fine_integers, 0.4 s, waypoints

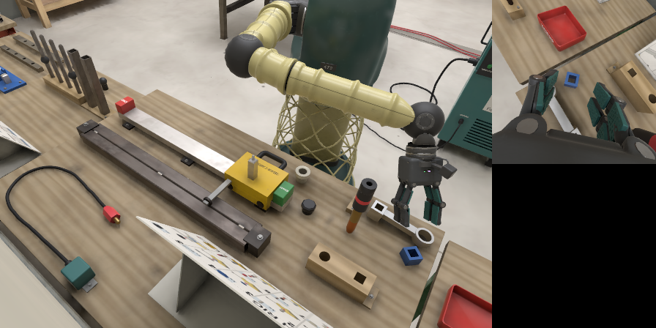R 805 328 966, 53 24 -81, 42 -91 0, 64. Base. Camera 1385 93 1611, -66 -24 -71, -35 94 1
80454,32833,96589,-28077,-6231,-9007,6444,0,0,0

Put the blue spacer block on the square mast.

86343,35635,88430,-27802,-6529,-9170,6444,-3,1,0
